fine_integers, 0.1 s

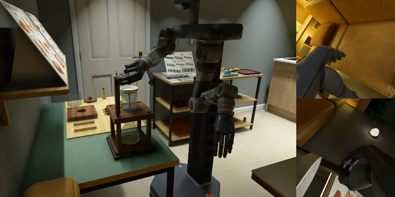R 566 256 352, 97 -3 -23, 4 100 1, 13, tips 15 33 124, 24 61 126, 6 61 125, -10 43 56, -22 42 51. L 223 482 86, 0 0 -100, -70 -72 0, 96, tips 15 12 123, 21 -106 124, 4 -106 125, -13 -107 122, -28 -104 102. Base. Camera 810 1046 547, -41 -86 -32, -90 43 0
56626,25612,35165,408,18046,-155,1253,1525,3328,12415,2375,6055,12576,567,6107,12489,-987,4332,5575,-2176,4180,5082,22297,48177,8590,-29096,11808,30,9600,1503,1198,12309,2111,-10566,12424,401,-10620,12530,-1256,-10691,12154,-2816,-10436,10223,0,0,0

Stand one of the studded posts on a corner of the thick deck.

56585,25573,34476,408,18041,-164,0,1847,5414,11628,2179,4900,12164,533,5189,12109,-1002,4274,5592,-2140,4180,5082,22291,48204,8577,-29086,11804,47,9600,1501,1198,12309,2112,-10566,12424,401,-10620,12530,-1257,-10690,12154,-2817,-10436,10223,11,-1,1
